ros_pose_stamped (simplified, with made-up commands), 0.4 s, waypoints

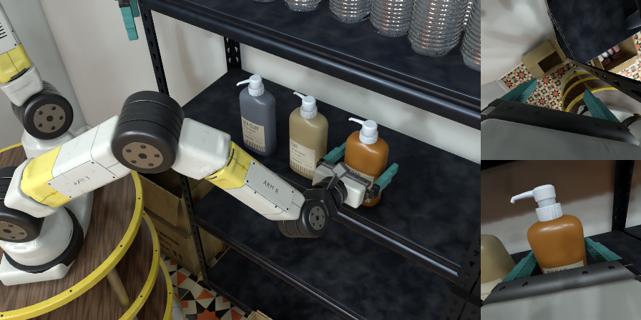R 832 -88 108, 71 68 -17, 69 -72 0, 110. L 317 378 258, 0 0 -100, 0 -100 0, 110. Camera 519 -873 931, 2 71 -70, 99 -11 -8
right_pose: {position: {x: 0.8318, y: -0.0882, z: 0.1078}, orientation: {x: -0.711, y: -0.287, z: -0.597, w: 0.239}}
right_gripper: {position: 0.1098}
left_pose: {position: {x: 0.3171, y: 0.3784, z: 0.2576}, orientation: {x: 1.000, y: 0.000, z: -0.001, w: 0.000}}
left_gripper: {position: 0.1100}

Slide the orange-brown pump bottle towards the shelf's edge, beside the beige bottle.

right_pose: {position: {x: 0.7637, y: -0.1556, z: 0.1232}, orientation: {x: -0.711, y: -0.286, z: -0.597, w: 0.239}}
left_pose: {position: {x: 0.3168, y: 0.3782, z: 0.2577}, orientation: {x: 1.000, y: 0.000, z: 0.000, w: 0.000}}
